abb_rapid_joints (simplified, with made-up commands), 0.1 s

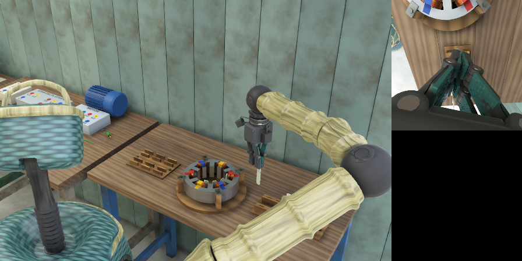R joints 141 54 45 104 -64 -84 -10, 695 -366 190, -1 -1 -100, 73 -68 0, 1. Torso joints 499. Camera -533 -434 1007, 85 19 -50, 21 -98 -1
MoveAbsJ [140.7,54.1,44.9,104.4,-63.9,-83.8,-9.9], v10, fine, tool0;
g_MoveTo 1.2;
Set_torso [499.2];

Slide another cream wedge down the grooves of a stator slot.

MoveAbsJ [138.0,48.1,46.1,101.1,-61.8,-81.3,-0.6], v300, fine, tool0;
g_MoveTo 0.0;
Set_torso [498.4];
